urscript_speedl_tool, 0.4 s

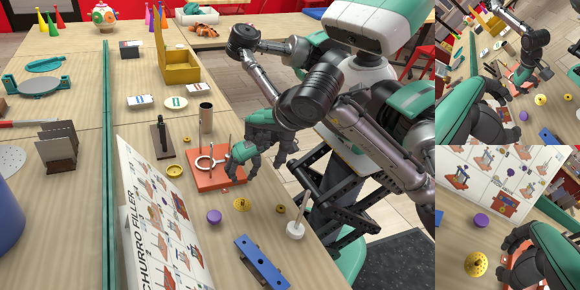R 96 594 599, -1 100 -3, -99 -2 -16, 28, tips 15 25 124, 23 68 125, 6 69 125, -10 40 66, -22 39 60. L 122 373 448, 0 100 0, 33 0 -94, 45, tips 15 -17 124, 23 -77 125, 6 -77 125, -10 -40 66, -21 -39 59. Base. Camera 690, 2 62 78, 100 -4 0

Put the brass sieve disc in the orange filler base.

speedl(in_tool([0.042, -0.002, 0.100, 0.04, -0.05, -0.25]), a=5) # right
rq_move(180) # right
set_thumb([0.000, 0.000, 0.000]) # right
set_index([0.000, 0.000, 0.000]) # right
set_middle([0.000, 0.000, 0.000]) # right
set_ring([0.000, 0.000, 0.000]) # right
set_little([0.000, 0.000, 0.000]) # right
speedl(in_tool([0.000, 0.000, 0.000, 0.00, 0.00, 0.00]), a=5) # left
rq_move(136) # left
set_thumb([0.000, 0.000, 0.000]) # left
set_index([0.000, 0.000, 0.000]) # left
set_middle([0.000, 0.000, 0.000]) # left
set_ring([0.000, 0.000, 0.000]) # left
set_little([0.000, 0.000, 0.000]) # left
set_base([0.000, 0.000, 0.000])
